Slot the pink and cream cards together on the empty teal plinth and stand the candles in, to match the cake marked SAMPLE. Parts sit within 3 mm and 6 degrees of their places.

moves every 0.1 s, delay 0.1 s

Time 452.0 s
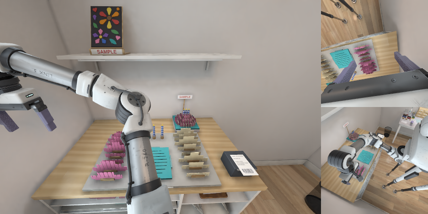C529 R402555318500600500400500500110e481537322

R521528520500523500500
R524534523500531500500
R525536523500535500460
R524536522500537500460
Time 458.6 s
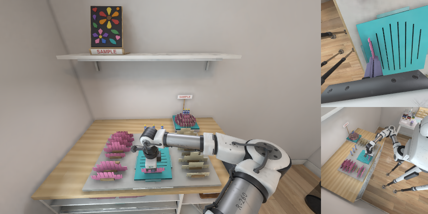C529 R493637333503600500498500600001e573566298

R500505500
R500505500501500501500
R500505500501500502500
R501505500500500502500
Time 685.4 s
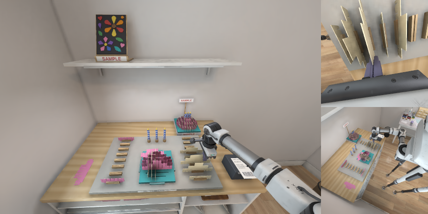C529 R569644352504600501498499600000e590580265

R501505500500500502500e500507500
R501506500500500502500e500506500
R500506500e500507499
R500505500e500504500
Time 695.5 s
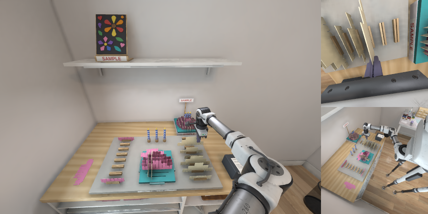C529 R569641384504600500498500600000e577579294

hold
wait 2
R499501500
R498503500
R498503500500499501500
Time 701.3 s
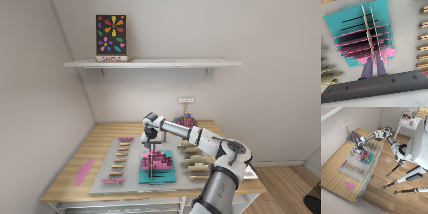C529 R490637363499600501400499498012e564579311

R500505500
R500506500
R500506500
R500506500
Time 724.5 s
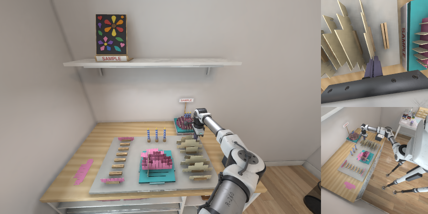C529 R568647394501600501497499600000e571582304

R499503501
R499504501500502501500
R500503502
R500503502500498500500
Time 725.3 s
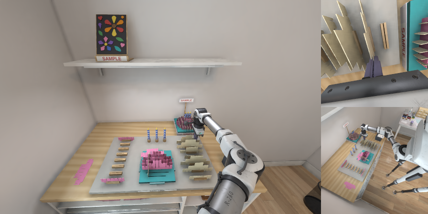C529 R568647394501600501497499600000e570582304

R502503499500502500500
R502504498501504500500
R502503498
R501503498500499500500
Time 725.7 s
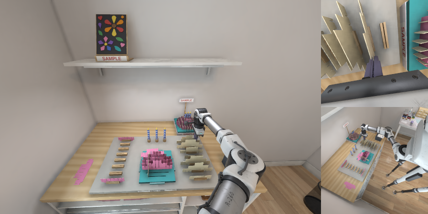C529 R568647394500600501499499600000e571582304

R501503498
R500503498499499500500
R499503499499498500500
hold
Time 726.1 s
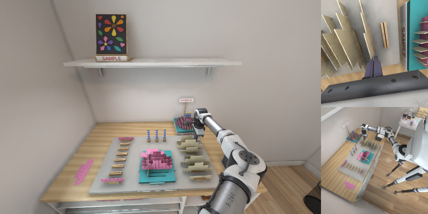C529 R568647394500600502497498600000e571582303

R499504498499501501500
R499504499499502501500
R498503499499502501500
R498503499499502501500
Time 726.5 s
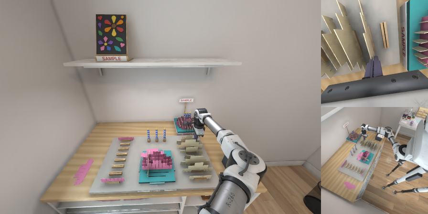C529 R568647394501600502498498600000e571582303

R498504500499500501500
R498503500499498501500
hold
R497503499
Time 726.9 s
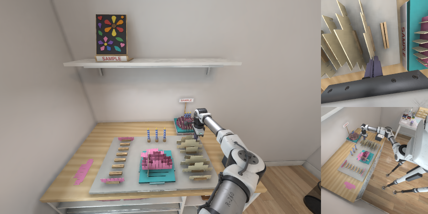C529 R568647394500600501498499600000e571582304

R497503499500499501500
hold
hold
R500500500500500500512
hold
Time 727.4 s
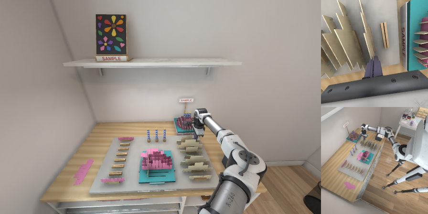C529 R568647394500600502497498600000e571582303

hold
hold
R499498500
R498494500499500501500
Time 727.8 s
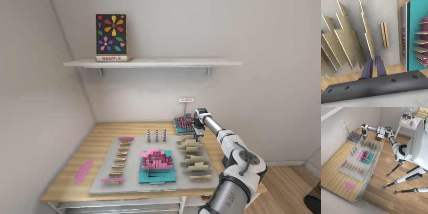C529 R568647394501600502497498600012e571582303

R498485500
R499473500
R496465498
R490466496500497500500
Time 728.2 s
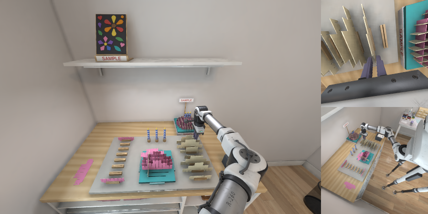C529 R567641394500600501497499600012e571579303

R478474492500492500500
R464482487500485500500
R454487482500479500500
R450491480500475500500
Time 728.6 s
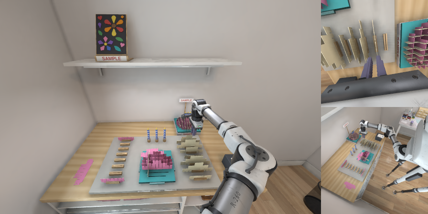C529 R558629391500600501486499599012e572573301

R449494480500471500500
R448496481499468501500
R447498481499466501500
R447499480500466500500
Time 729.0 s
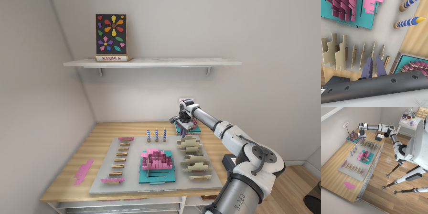C529 R537626383500600501448499585012e573571299

R448500480500466500500
R448500480500466501500
R448501481499466501500
R449501481500468500500
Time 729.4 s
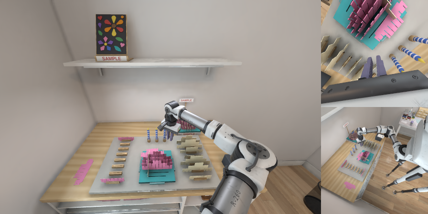C529 R515626375499600501414499550012e571571303

R449502481500472500500
R450504481500476500500
R456508483499481500500
R467513487499487500500
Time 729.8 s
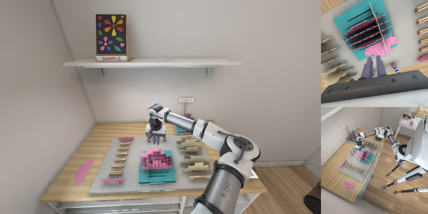C529 R494627367499600501401499511012e564571310

R480520492500493501500
R491529497
R498532499
R500525500500500500500e500517501
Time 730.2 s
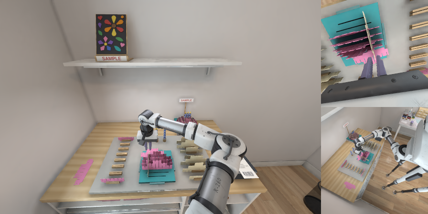C529 R484635363499600500400499498012e560575314

R500514500e499511501
R500506500
hold
hold
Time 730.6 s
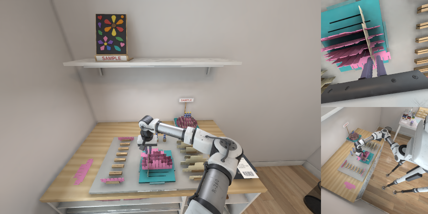C529 R484642363499600500400499498012e560580314

hold
R500501500
R501503500
R501505499
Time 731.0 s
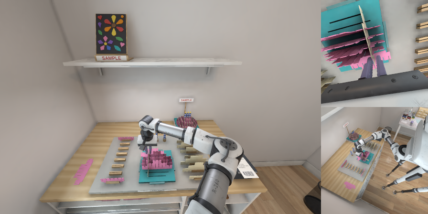C529 R484642363499600500400499498012e560580314

R501506499
R501506500
R502506500
R501506499
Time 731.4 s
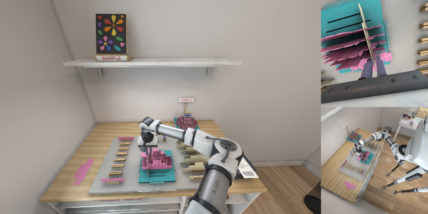C529 R485645363499600500400499498012e560581314

R500506499
R500506500
R500506500
R500506500
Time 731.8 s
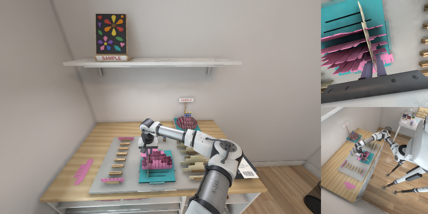C529 R485647363499600500400499498012e561582314

R500505500
hold
R500501500
hold
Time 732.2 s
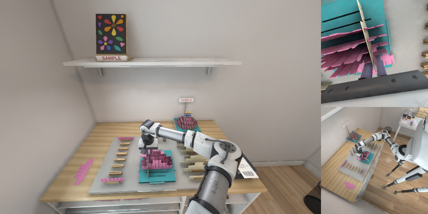C529 R485649363499600500400499498012e561583314

hold
R500500500501500499488
hold
R499500500500499500500
R500500500
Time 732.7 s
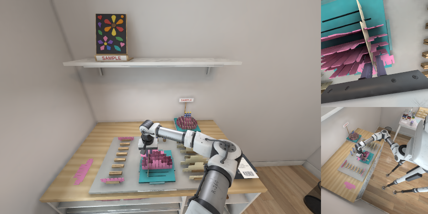C529 R485649363500600501400500498012e560582314

hold
hold
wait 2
R500498500
R500496500
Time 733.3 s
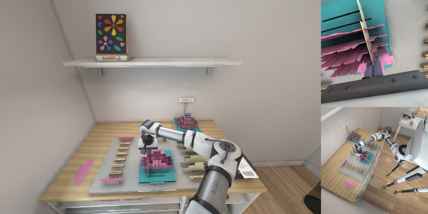C529 R485649363500600501400500497001e561583314

R500493500
R500491500
R500488500
R500487500
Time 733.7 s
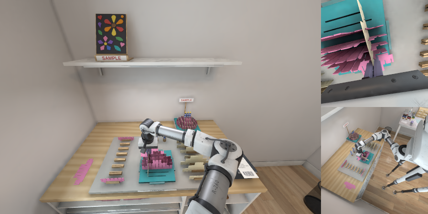C529 R485646363499600501400499497001e561581314

R500486500
R500487500
R500492500
hold
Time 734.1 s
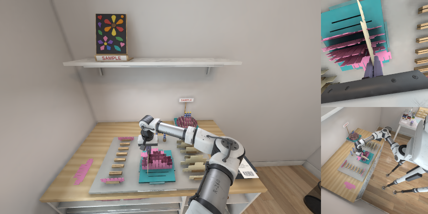C529 R485641363499600501400499497001e561578314

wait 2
R500499500
R500495500
R500488500
R500476500
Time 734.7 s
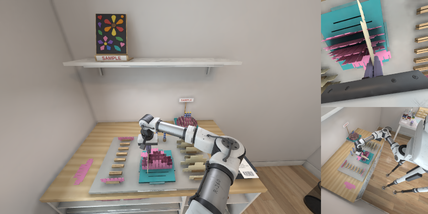C529 R485639363499600501400499497001e561578313

R501468501500501500500
R506470503500502500500
R514477508500505500500
R527485514500510500500
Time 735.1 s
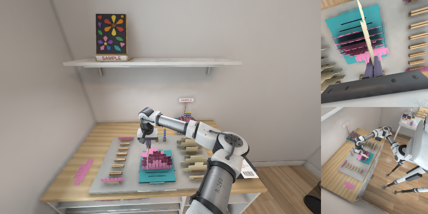C529 R486628363499600501400499498001e561572313

R538491520500516500500
R545494524500521500500
R548496525500525500500
R549498525500529499500
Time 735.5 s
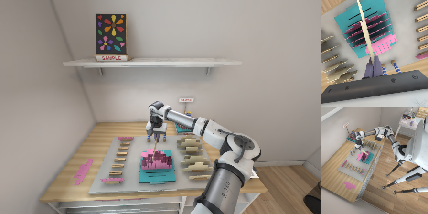C529 R500623371499600501402499519001e565570308

R549499525500531499500
R549500525500532499500
R549500525500532499500
R548501525501532499500
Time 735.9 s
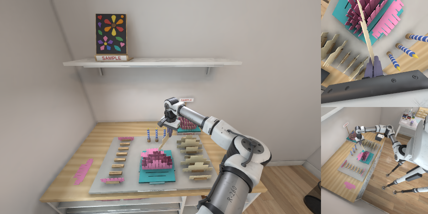C529 R521623381500600500419500559001e569569305

R548502525501532499500
R548505525501532499500
R548507525500530499500
R547511525500527499500
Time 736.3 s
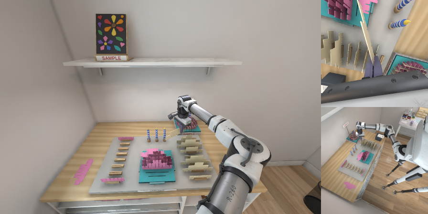C529 R541624391501600501455500589001e568569305

R545516524500524499500
R541525522501519499500
R536532519501515499500
R525537514501509500500
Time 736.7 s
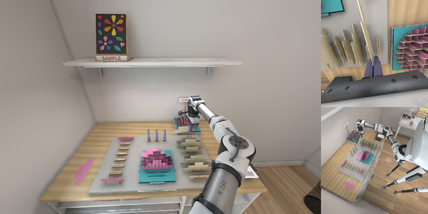C529 R560630401502600500489501599001e563573311

R514537509500504500500
R505530504
R501519501
R500509500501500499500
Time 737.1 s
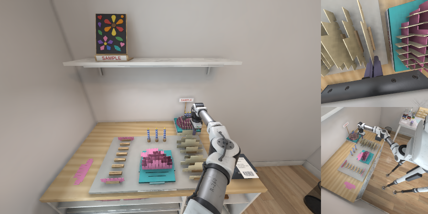C529 R567644404502600499498501600001e559581315

hold
hold
hold
R499501501
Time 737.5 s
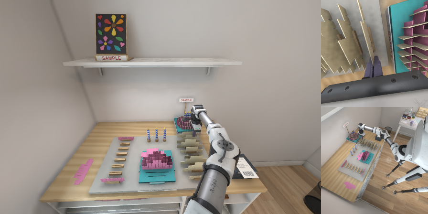C529 R567647404502600500498500600001e559582315

hold
R499501500
hold
hold
hold
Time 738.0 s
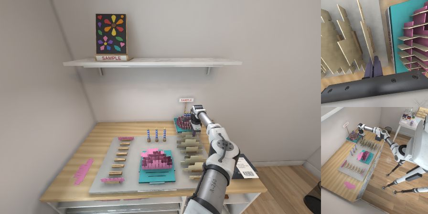C529 R567647405502600500498500600001e559582315

hold
R500501500
R500502500
R500503500
R500503500
R500503500
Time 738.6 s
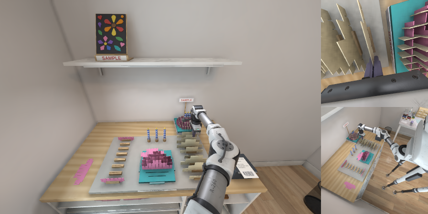C529 R567648405502600500498500600001e559583315

R500500500
hold
hold
hold
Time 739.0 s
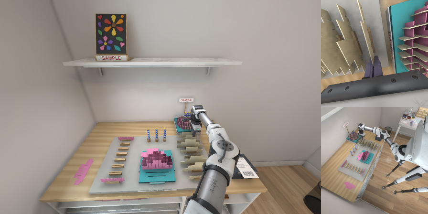C529 R567648405502600500498500600001e559583315

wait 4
R500501500
hold
R500502500
hold
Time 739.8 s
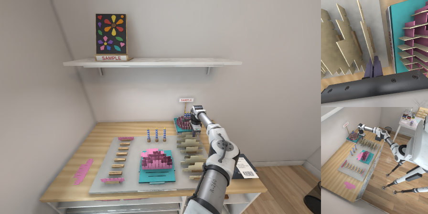C529 R567648405502600500498500600001e559583315

R500502500
hold
hold
hold
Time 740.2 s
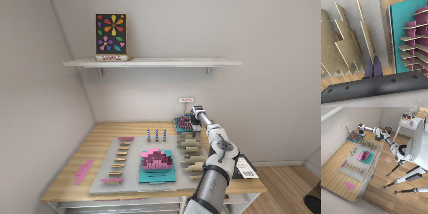C529 R567649405502600500498500600001e559583315

hold
R500502500500500501500
R500504500500500502500
R500506500500500502500
R500506500500500502500
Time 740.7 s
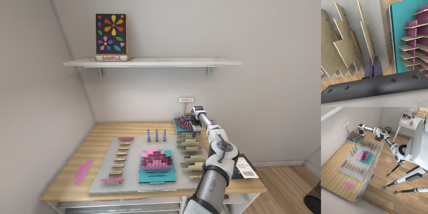C529 R567650405501600500498500600001e559584315

R500506500
R500505500
hold
hold
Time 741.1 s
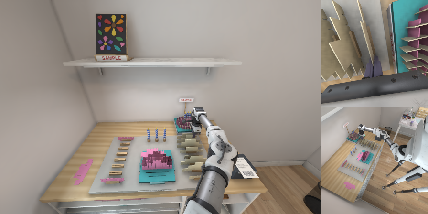C529 R567652405499600500498500600001e559585315

hold
R500501499500500500511
hold
R500500500
hold
